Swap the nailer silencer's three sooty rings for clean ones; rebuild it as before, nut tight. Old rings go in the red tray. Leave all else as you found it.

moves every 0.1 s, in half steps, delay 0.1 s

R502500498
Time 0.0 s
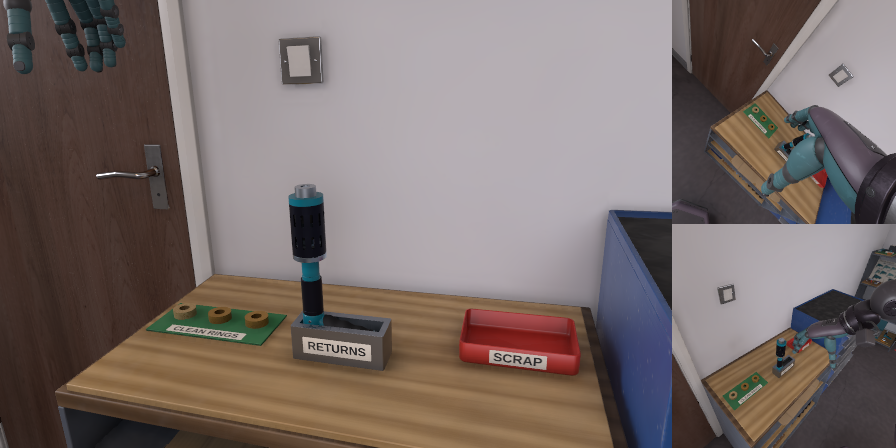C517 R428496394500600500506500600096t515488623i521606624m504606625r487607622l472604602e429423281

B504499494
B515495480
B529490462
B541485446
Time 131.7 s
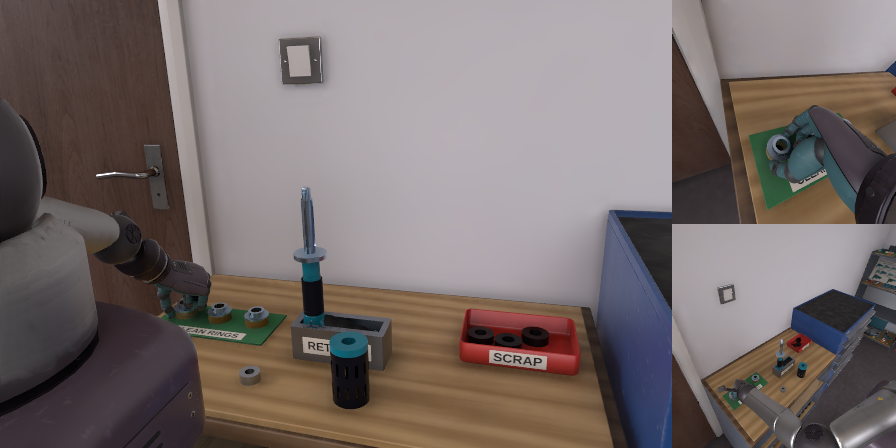C517 R425607479481593532586500551023t515519624i515571625m507544567r490541560l479540554e383519374

R517426488
R536398477e498402500
R553382465t500507499i501493499r500501500
R566378458t500508499i501492499r500501499
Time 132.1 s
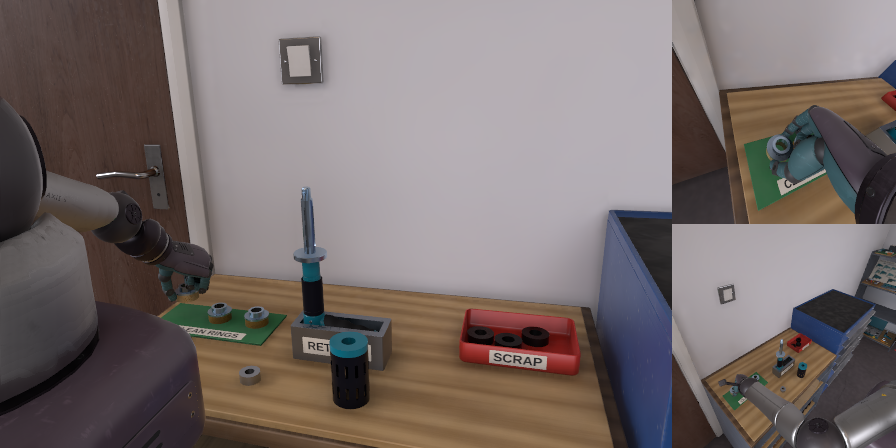C517 R428596478481593533586500551023t515519624i515571625m507544567r490541560l479540554e382510374

R575380453t500509499i501491499m500500498l500501499
R579384451t501510499i501490498r499501498l500501498
R581386449t501511498i501489497m500501497r499501498
R583388447t502512498i502488497r500501498l500501498e558370483
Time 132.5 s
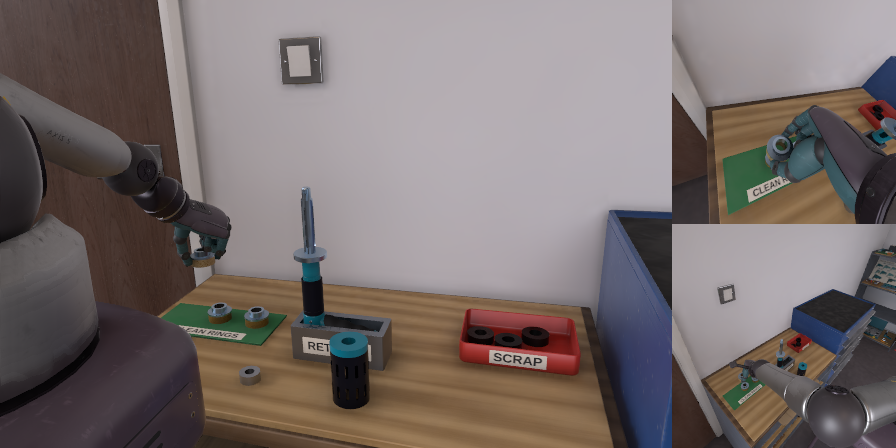C517 R442574470481592533586500551023t515520624i515570625m507544564r490542558l478541552e389479374

R585390446
R588392444t501513498r500501499
R590394444
R592396442
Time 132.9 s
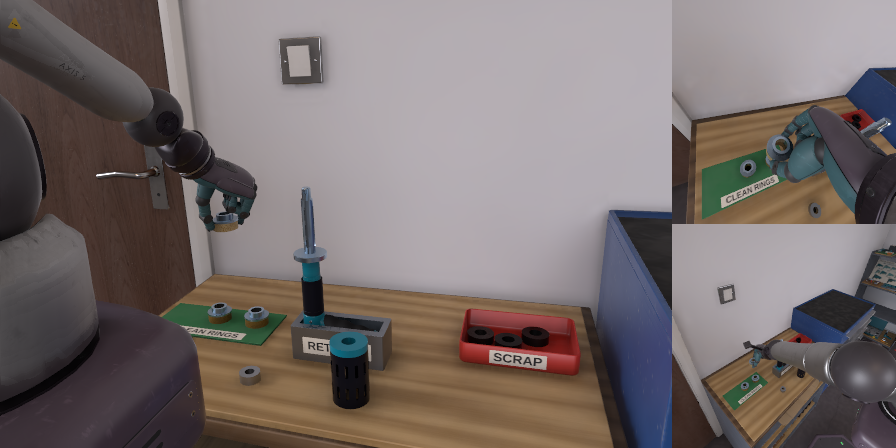C517 R456557461481593533586500551023t515520624i515570625m507545563r490543556l478542551e401459369

R594398442
R596402441
R598406441e558432455
R602412439
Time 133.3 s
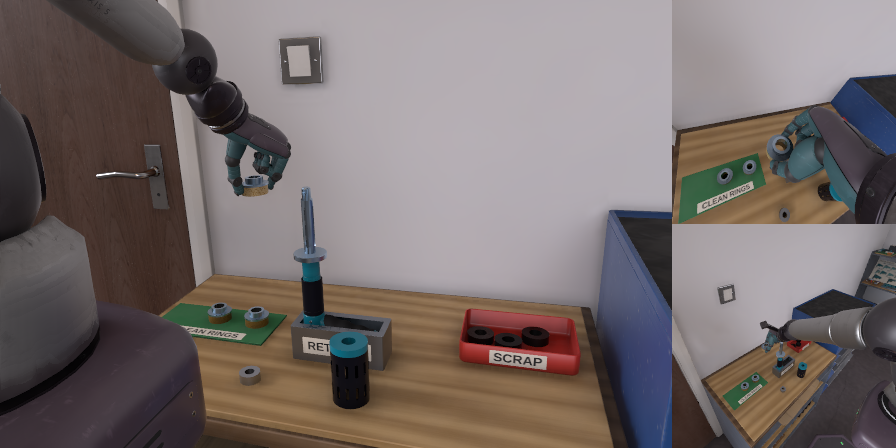C517 R471540452481593533586500551023t515520624i515570625m507545563r490543556l478542551e412444362

R596430441
R585458448
R564494460
R538524475
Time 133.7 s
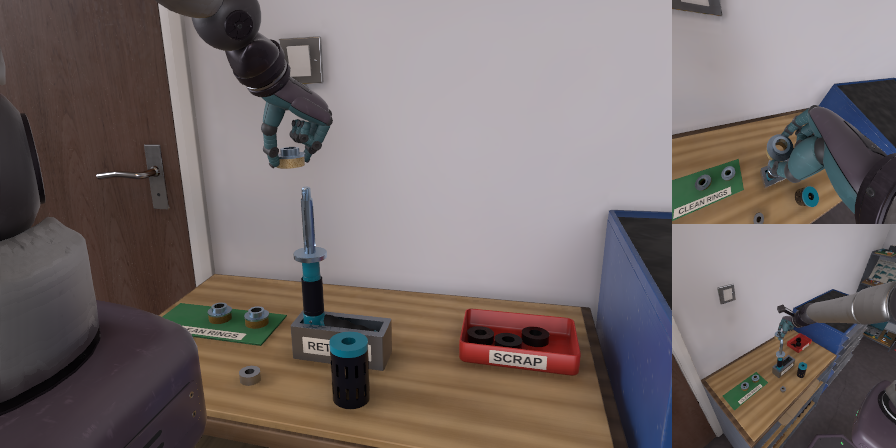C517 R485532443481593533586500551023t515520624i515570625m507545563r490543556l478542551e423436356

R517536488
hold
hold
hold
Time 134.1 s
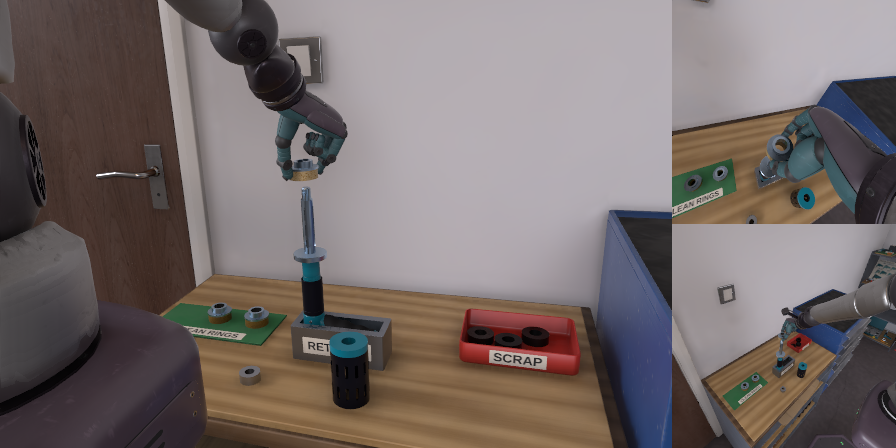C517 R487537442481593532586500551023t515520624i515570625m507545563r490543556l478542551e428435357

hold
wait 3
R502500498t502512498m500500499
R502502498
hold
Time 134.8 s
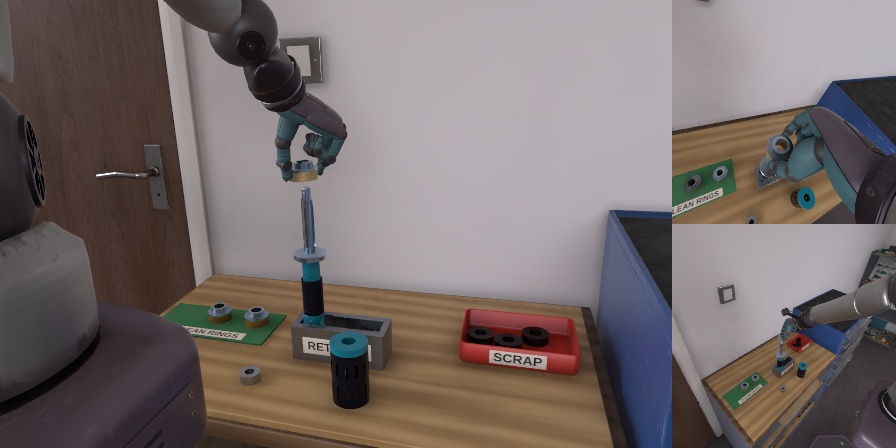C517 R487537442481593532586500551023t515520625i515570625m507545563r490543556l478542551e429435357

hold
hold
R502510496
R502522496500498500500
R502536496
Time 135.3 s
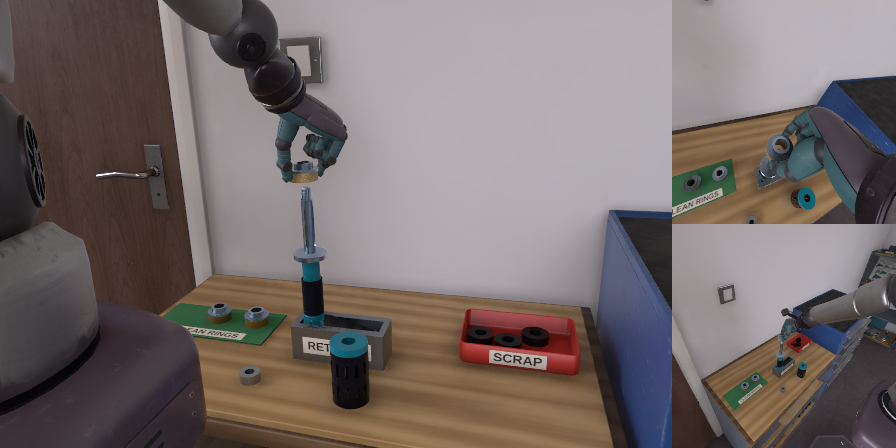C517 R487538442481593532586500551023t516520625i515570625m507545562r490543556l478542551e429435357

R502542496
R503546494498500500500e602490499
R503542494e619494493
R502540496500500500500
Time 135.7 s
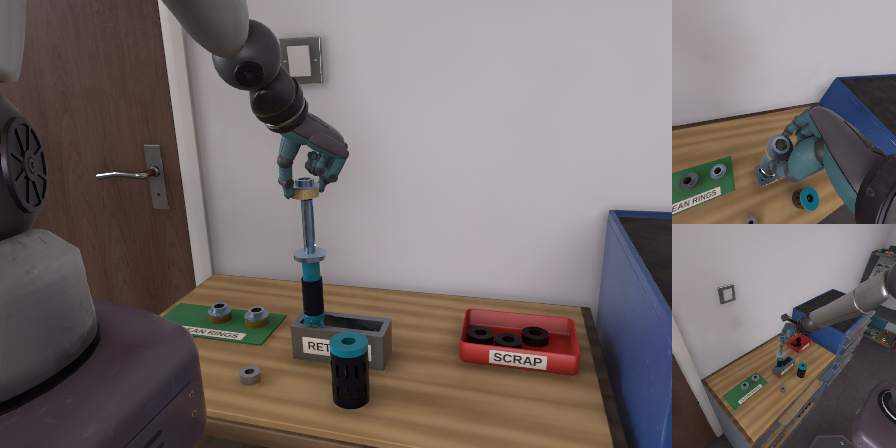C517 R487544442481593532585500552023t516520625i515570625m507545562r490543556l478542551e442434358

R500542498
R500552500
R498564500
R498570500t501509498i500492498
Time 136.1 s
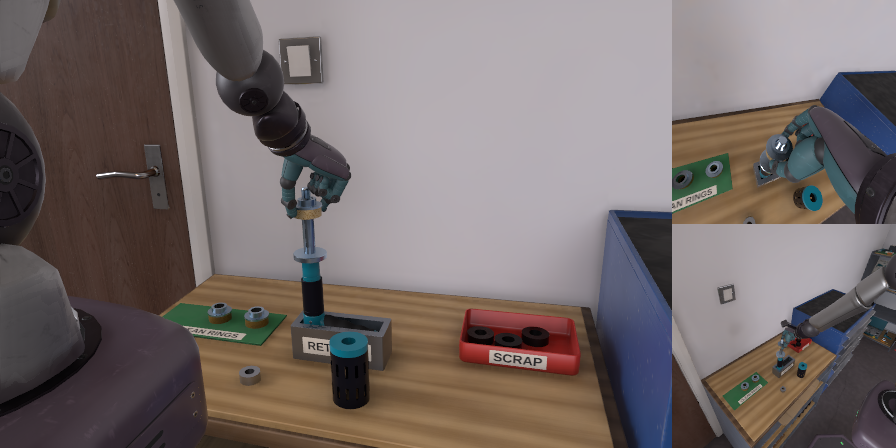C517 R488552442481593531585500552023t516520625i515570625m507545562r490543556l478542551e458435358

R498566500t501506499i500495499m500500501
R500552498t500507499i500494499m500499502r500499501l501499501
R500536498t500504499i500496499m500500501l500500501
Rt500501500i500499500m500500499r500501500l500501500
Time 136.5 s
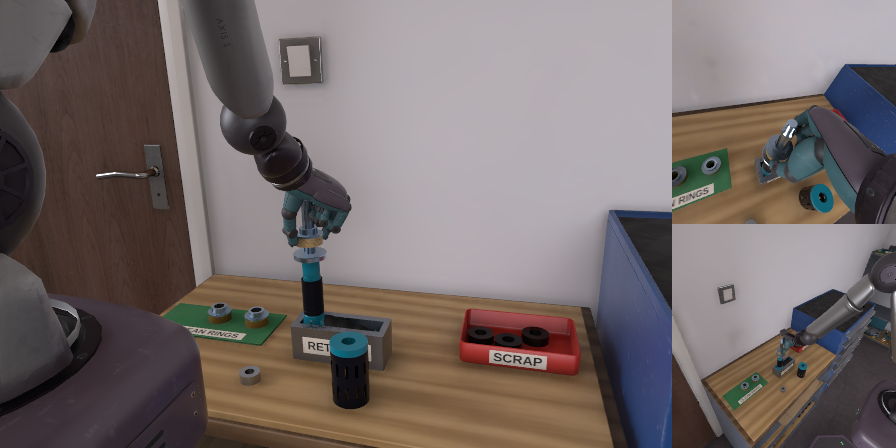C517 R488564442481593532585500552023t516520624i514571625m507544564r490543557l478541552e470442365

Rt500498500i501501500r500501499l500501499
Rt500496500i501503500
Rt500493500i500508500m500500501r500499501l500499501
Rt500495500i500508500m500499506l500499502
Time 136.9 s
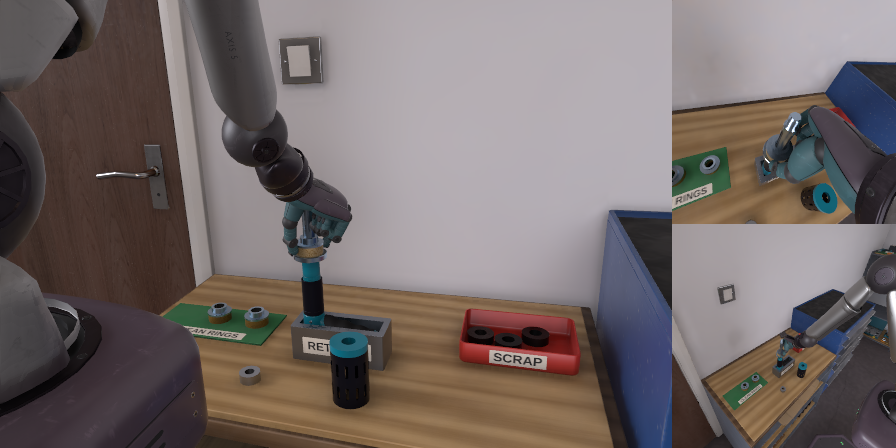C517 R488565442481593532585500552028t516516624i515574625m507545563r490543556l478542551e470442365

Rt499498500i500505500m500500507r500497504l501498505
Rm500500506r500498506l500499503
Rm499500506l501498504
Rr500500504l501499504
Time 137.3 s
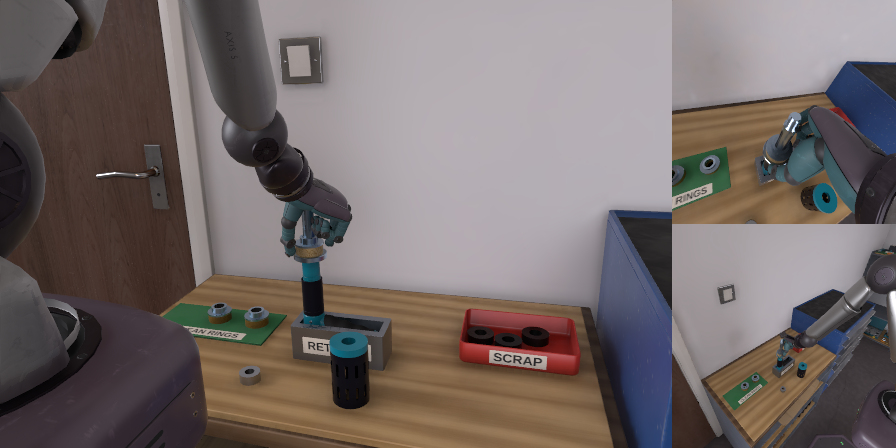C517 R488565442481593532585500552034t515513624i515580625m507544569r490540561l478540555e470442365

Rl501499503
Rm500500501r500500502l500500502
hold
Rr500500501
R500498498
R500480498
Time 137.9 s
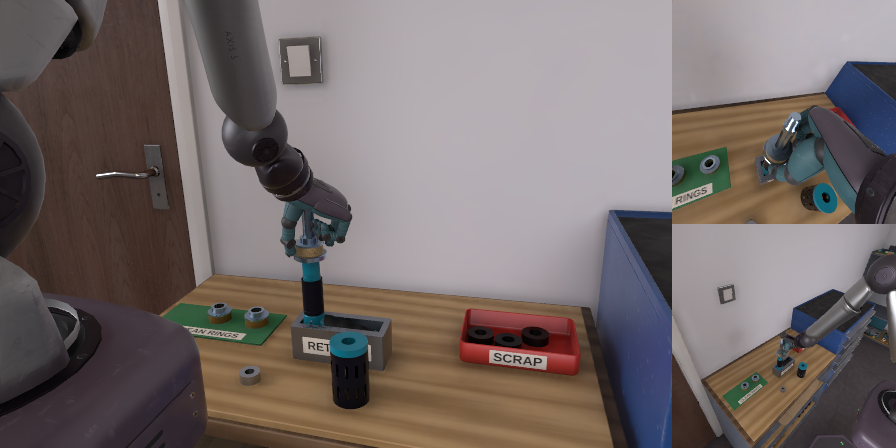C517 R488565442481593532585500552034t515513624i515580625m506544574r490540566l479539559e470442365

R500454498
R500422498
R500404496
R500406496
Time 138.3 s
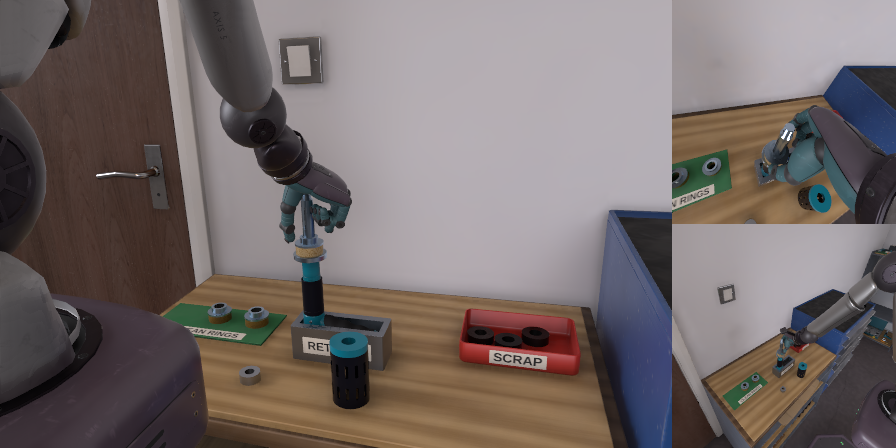C517 R488558442481593532585500552034t515513624i515580625m506544574r490540566l479539559e466439362

R498420498e404470469
R500434500e438478472
R500442502e487480463
R498444502e526480454
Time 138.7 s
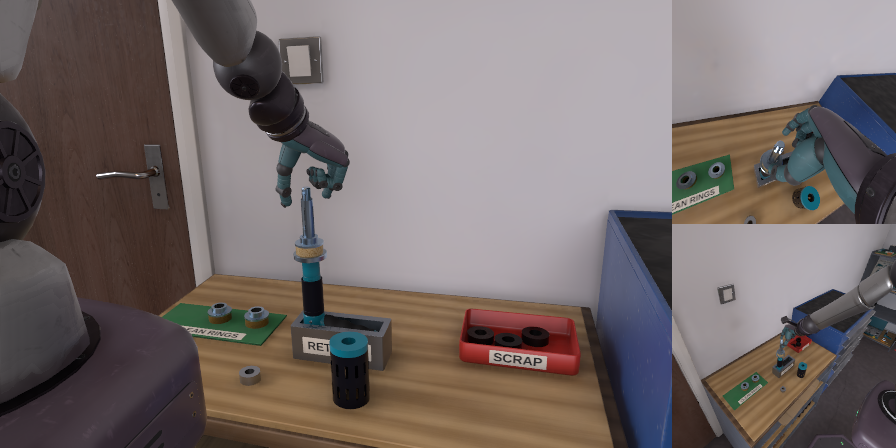C517 R487545442481593532585500552034t515513624i515580625m506544574r490540566l479539559e451433356

R487444505e543480450
R468452517t500499500i500501500e529488467
R440482537e504502504
R417518553
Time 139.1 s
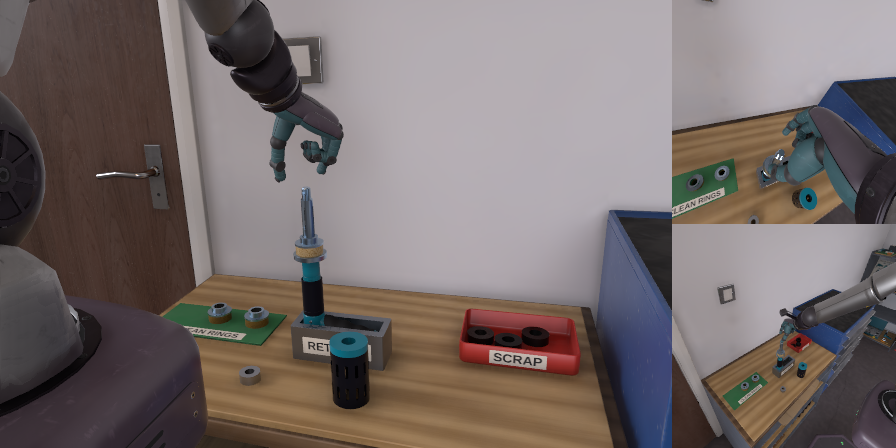C517 R484536445481593532585500552035t515513624i515581625m506544574r490540566l479539559e456430349

R404552561
R404572563
R408584562
R412592558
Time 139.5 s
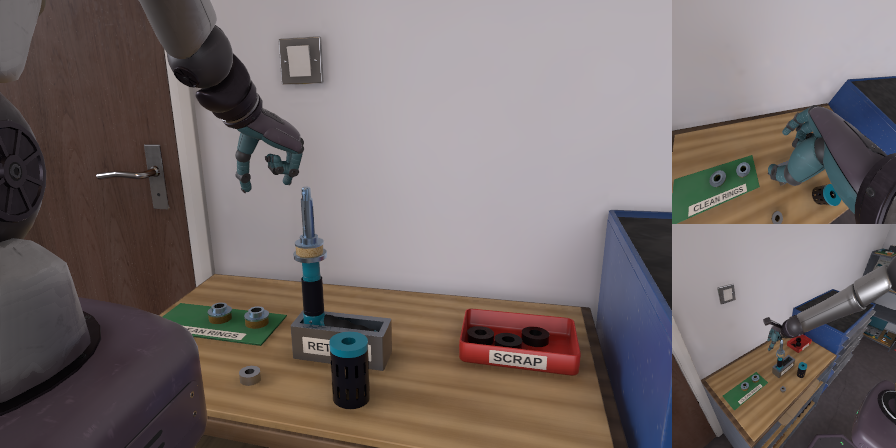C517 R470545454481593531585500552035t515512624i515581625m506544574r490540566l479539559e451434358

R417596555
R419602551e436576586
R425606549e436584582
R430610546
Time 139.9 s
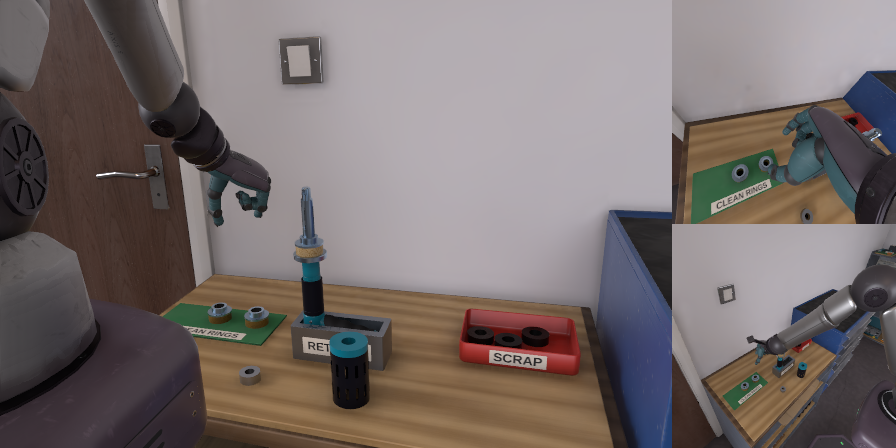C517 R456561464481593531585500552035t515512624i515581625m506544574r490540566l479539559e442444373

R438614542
R445620535
R455626528
R466620519
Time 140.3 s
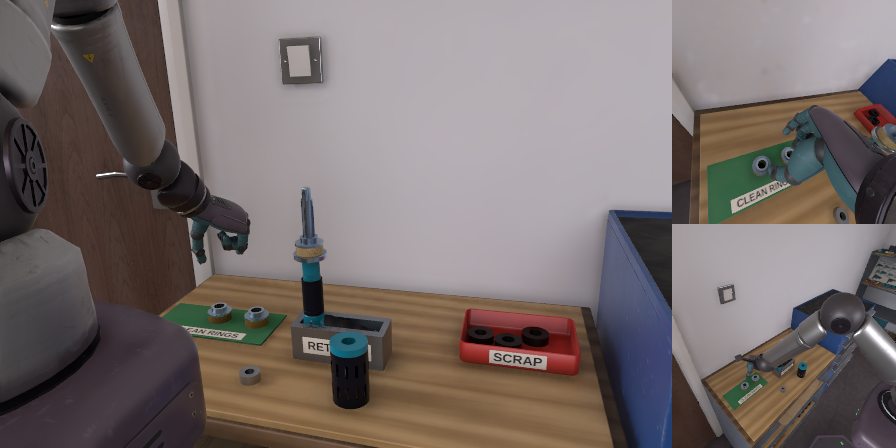C517 R445580471481593531585500552035t515512624i515581625m506544574r490540566l479539559e433459385

R483600510
R494572503e476564526
R500540498
hold
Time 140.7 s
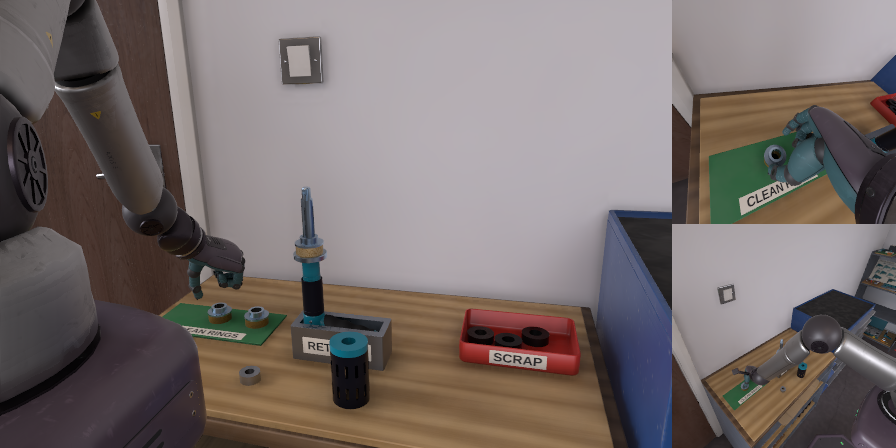C517 R442597473481593532585500552035t515512624i515581625m506544574r490540566l479539559e427475393

hold
hold
R502520498
R502540498
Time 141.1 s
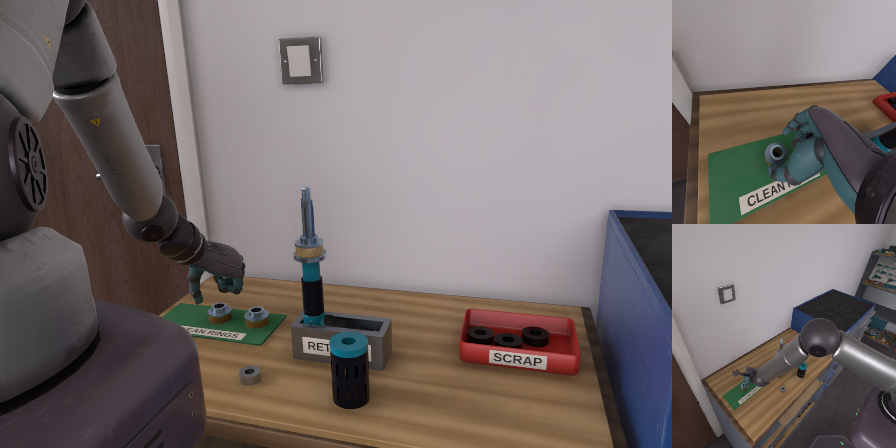C517 R442598473481593532585500552035t515512624i515581625m506544574r490540566l479539559e427476393

R502556498
R500552500
R500536498
R500518498
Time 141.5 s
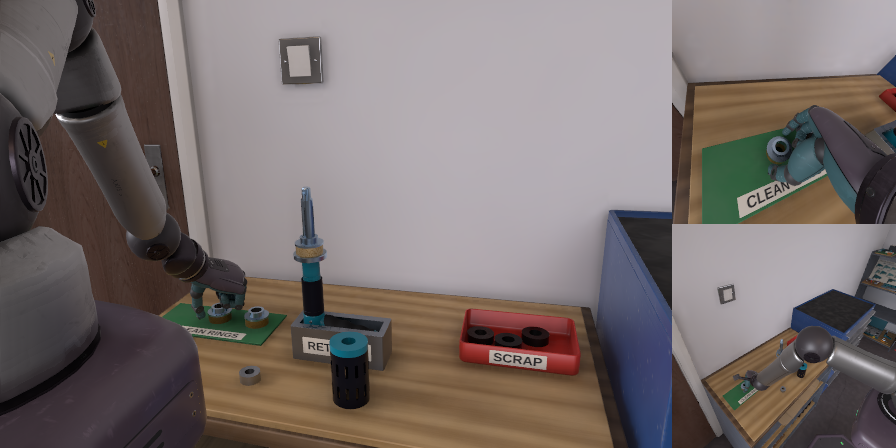C517 R442607474481593532585500552035t515512624i515581625m506544574r490540566l479539559e426484396

hold
Rt500505500i500495500
hold
Rt500505500i500495500
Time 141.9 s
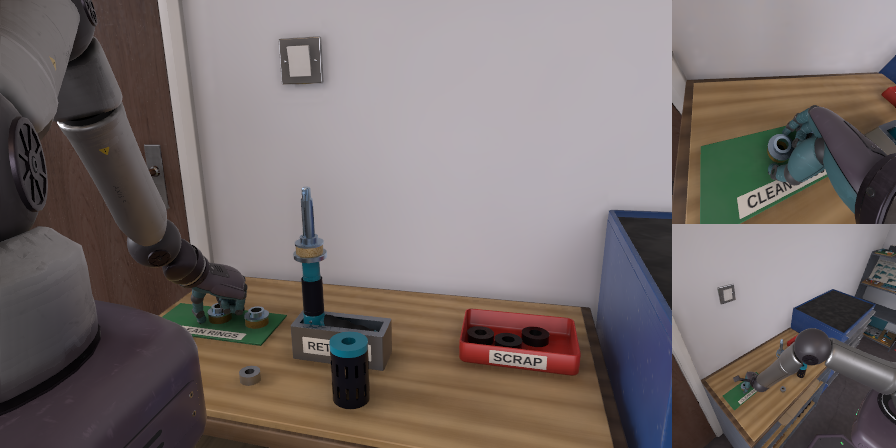C517 R442608474481593532585500552032t515514624i515578625m506544574r490540566l479539559e426484396

Rt500504500i500495500
Rt500504500i500495500
Rt500504500i500495500
Rt500504500i500495500
